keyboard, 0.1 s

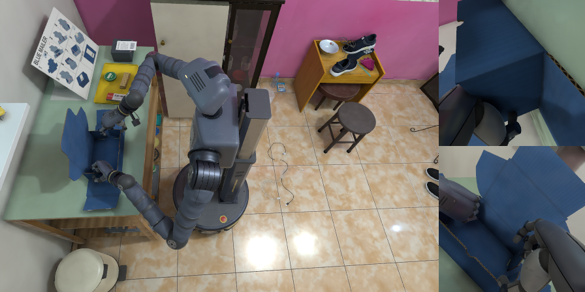R -403 1043 608, -16 98 -7, -91 -17 -38, 41, tips 15 8 117, 15 85 118, 6 43 74, -10 40 66, -21 39 60. L -493 1134 435, -90 40 -19, 20 0 -98, 0, tips 18 -35 106, 20 -50 104, 6 -47 63, -10 -43 55, -22 -42 50. Base. Camera 1184, 7 88 47, 100 -8 0

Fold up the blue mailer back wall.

R> thumb 0 0 1 index 0 1 1 middle 0 0 1
